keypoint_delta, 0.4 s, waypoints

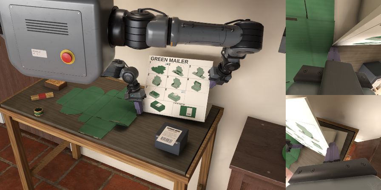R 349 718 1288, -22 85 49, 98 20 9, 0. L 3 891 1305, 24 96 -10, 82 -26 -51, 0. Base. Camera 927, 1 52 85, 100 -2 0

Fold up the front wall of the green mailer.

R500501498 L500501498504499497496501502 B500500500
